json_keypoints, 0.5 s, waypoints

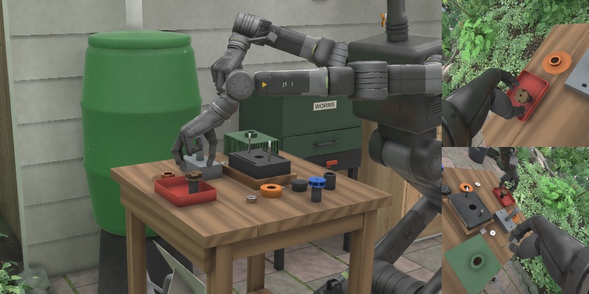R 511 -193 192, 0 0 -100, 90 43 0, 4, tips 15 37 124, 24 54 125, 6 58 124, -10 43 56, -22 41 50. L 746 42 87, 0 0 -100, -91 42 0, 48, tips 15 -15 124, 25 -77 126, 6 -77 126, -10 -42 58, -22 -41 52. Base. Camera 1424 1340 519, -48 -84 -26, -87 50 1
{"right": {"points": [511.4, -193.1, 312.5, 500.8, -198.0, 192.5, 522.1, -187.8, 192.5], "thumb": [15.1, 37.4, 123.9], "index": [24.4, 53.8, 125.0], "middle": [6.2, 58.3, 124.4], "ring": [-9.9, 43.2, 55.9], "little": [-21.9, 41.5, 50.5]}, "left": {"points": [746.6, 41.8, 206.8, 715.8, 56.3, 86.9, 777.1, 27.8, 86.7], "thumb": [14.9, -14.6, 124.4], "index": [24.7, -77.1, 125.6], "middle": [5.7, -77.3, 125.7], "ring": [-9.9, -41.7, 57.7], "little": [-22.2, -40.9, 52.3]}, "base": [0.0, 0.0, 0.000]}

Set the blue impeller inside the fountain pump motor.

{"right": {"points": [511.0, -192.1, 312.9, 502.0, -196.3, 192.9, 520.1, -187.7, 193.0], "thumb": [17.0, 51.2, 119.0], "index": [22.5, 47.8, 123.0], "middle": [5.7, 48.5, 119.5], "ring": [-10.1, 43.0, 55.8], "little": [-21.5, 41.5, 50.4]}, "left": {"points": [593.2, 157.3, 222.4, 559.4, 173.1, 102.5, 626.4, 142.1, 102.3], "thumb": [15.0, -11.8, 124.4], "index": [24.3, -80.7, 125.5], "middle": [6.7, -81.5, 125.7], "ring": [-9.8, -40.4, 66.2], "little": [-21.7, -39.8, 58.7]}, "base": [-0.1, 0.0, 0.000]}
